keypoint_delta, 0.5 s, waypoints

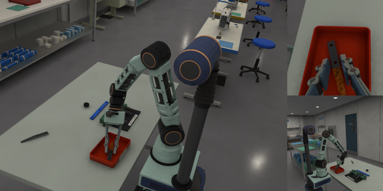R -47 940 1056, -2 84 -55, -100 0 3, 26. Base. Camera 1828, 6 51 86, 99 -12 0

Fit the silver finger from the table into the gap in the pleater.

R499486500507502501493502501 B500500500
